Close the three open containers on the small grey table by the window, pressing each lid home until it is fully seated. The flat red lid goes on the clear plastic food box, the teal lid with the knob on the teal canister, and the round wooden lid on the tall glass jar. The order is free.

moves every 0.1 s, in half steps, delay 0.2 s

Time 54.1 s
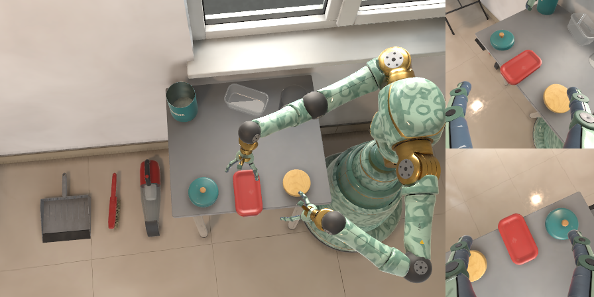C570 R499895372486587452404501529083t500451596i500549597e557878423 L537894345440566545559499580083t500550596i500451597e618872297

R503536502e495540496 L502536501e494540501
R505538504e497542498 L502538501e496540499
R505532504e497538498 L503532502e496536499
R502532504e495536496 L503532502e496536499
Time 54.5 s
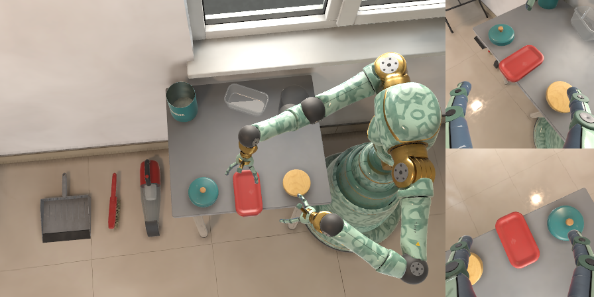C570 R499902372486587452404501529083t500451596i500549597e557885422 L537901345440566545559500581083t500550596i500451597e618877297

R503534502e495540496 L503534502e496538499
R503536502e495542496 L503536502e496538499
R503534502e495542496 L503534502e496538499
R505532504e495542496 L503534502e496538499
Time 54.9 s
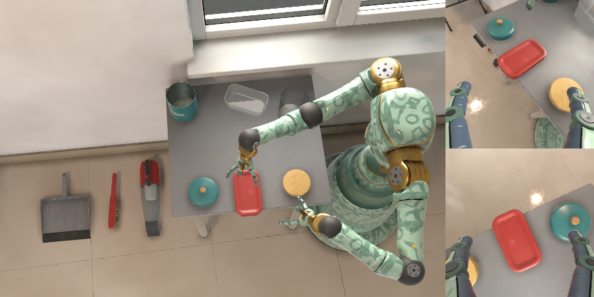C570 R499910372486587452404501529083t500451596i500549597e556894422 L537908345440566545559500580083t500550596i500451597e618884296

R505528504e495538496 L503528502e496536499
R503518502e495530494 L503518502e496530499
hold
hold
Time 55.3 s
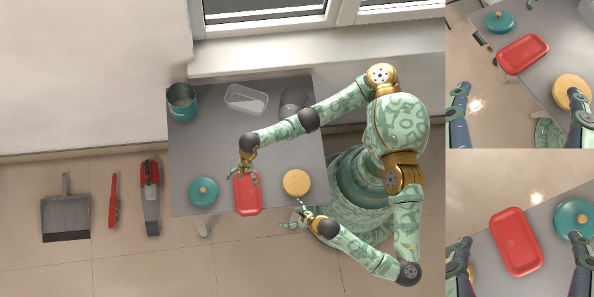C570 R499917372486587452404501529083t500451596i500549597e555906421 L537916346440566545559499580083t500550596i500451597e618892296

hold
hold
hold
Re495494506
Re488492521
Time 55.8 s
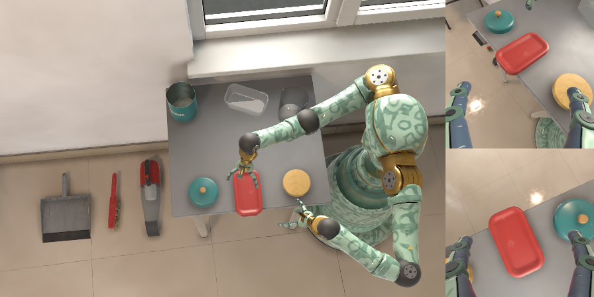C570 R499917372486587452404501529083t500451596i500549597e555906421 L537916346440566545559500580083t500550596i500451597e618892296

R503498502e484486533
Re482480537
Re483476535
Re484474533
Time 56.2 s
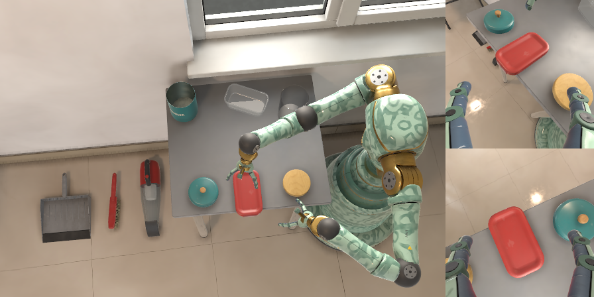C570 R499917372486587452404501529083t500451596i500549597e553905425 L537916346440566545559499580083t500550596i500451597e618892296

Re487470530
R503498502e488466526
Re490464523
Re491460521
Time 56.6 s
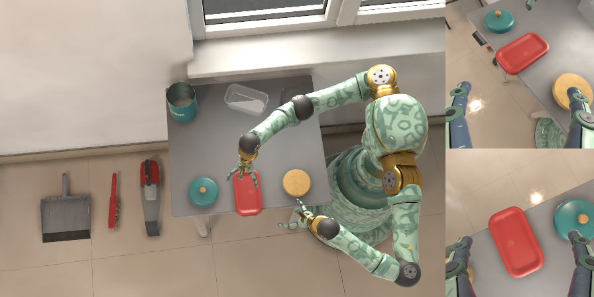C570 R499917372486587452404501529083t500451596i500549597e550900433 L537916346440566545559499580083t500550596i500451597e618892296

R503498502e492458514
Re496458512
Re498462506
hold
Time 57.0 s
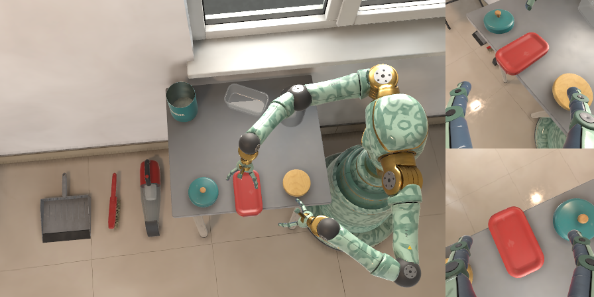C570 R499917372486587452404501529083t500451596i500549596e548892438 L537916346440566545559499580083t500550596i500451597e618892296

hold
hold
Rt500498500i500502500
Rt500492496i500508496
